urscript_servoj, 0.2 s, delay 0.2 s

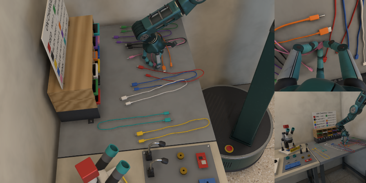R joints -44 31 34 -18 -98 -35, 359 239 18, -7 6 -100, 18 98 4, 18, tips 0 -16 153, 16 9 152, -14 8 153. Torso joints 794. Base. Camera -121 1105 1058, 35 -51 -78, -86 -50 -6
servoj([-0.7662, 0.5385, 0.5929, -0.3171, -1.7129, -0.6075])
rq_move(225)
set_thumb([0.000, -0.016, 0.153])
set_index([0.016, 0.009, 0.152])
set_middle([-0.014, 0.008, 0.153])
set_torso([0.794])
set_base([0.000, 0.000, 0.0000])

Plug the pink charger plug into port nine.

servoj([-0.7682, 0.5492, 0.5582, -0.3198, -1.6930, -0.5959])
rq_move(251)
set_thumb([0.000, -0.006, 0.146])
set_index([0.015, 0.009, 0.152])
set_middle([-0.005, 0.003, 0.148])
